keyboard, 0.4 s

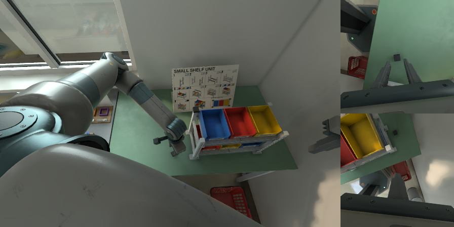R 524 523 170, -1 100 0, 90 1 -45, 0. L 17 782 254, -1 100 0, -47 0 88, 43. Base. Head 27 58. Camera 871, 0 85 53, 100 0 0

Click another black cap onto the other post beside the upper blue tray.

L> f14 s1
